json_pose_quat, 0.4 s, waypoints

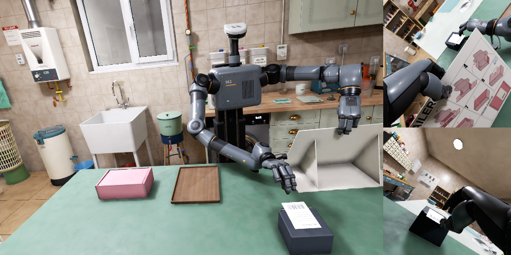R 739 -59 113, 77 -4 -63, 63 -11 77, 23, tips 17 28 123, 25 67 124, 6 68 124, -13 40 66. L 619 234 245, -15 11 -98, -83 53 19, 0, tips 18 -42 121, 25 -59 124, 6 -53 123, -14 -42 56. Base. Camera 1317 -447 614, -93 11 -35, 15 98 -10
{"right": {"position": [0.739, -0.059, 0.113], "rotation": [0.298, 0.679, 0.596, 0.308], "gripper": 0.023, "thumb": [0.017, 0.028, 0.123], "index": [0.025, 0.067, 0.124], "middle": [0.006, 0.068, 0.124], "ring": [-0.013, 0.040, 0.066]}, "left": {"position": [0.619, 0.234, 0.245], "rotation": [0.042, 0.478, -0.873, -0.084], "gripper": 0.000, "thumb": [0.018, -0.042, 0.121], "index": [0.025, -0.059, 0.124], "middle": [0.006, -0.053, 0.123], "ring": [-0.014, -0.042, 0.056]}, "base": [0.000, 0.000, 0.000]}

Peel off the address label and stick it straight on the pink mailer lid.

{"right": {"position": [0.759, -0.056, 0.085], "rotation": [0.329, 0.697, 0.579, 0.267], "thumb": [0.017, 0.030, 0.123], "index": [0.025, 0.066, 0.124], "middle": [0.006, 0.066, 0.124], "ring": [-0.013, 0.040, 0.067]}, "left": {"rotation": [0.045, 0.480, -0.872, -0.084], "thumb": [0.017, -0.059, 0.113], "index": [0.024, -0.044, 0.118], "middle": [0.006, -0.049, 0.121], "ring": [-0.013, -0.043, 0.057]}}
